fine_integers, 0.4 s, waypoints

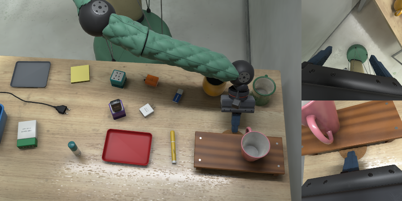R 1040 -29 40, 54 -33 -78, -52 -86 0, 0. L 580 275 344, 0 0 -100, 0 -100 0, 110. Camera 1362 -470 1207, -43 17 -89, 46 88 -5
104014,-2926,3976,27020,-7495,9516,0,57954,27485,34441,-31416,-22,22,11000

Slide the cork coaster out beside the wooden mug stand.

104135,-3182,3098,27008,-7500,9562,0,57974,27519,34449,-31412,-18,4,11000
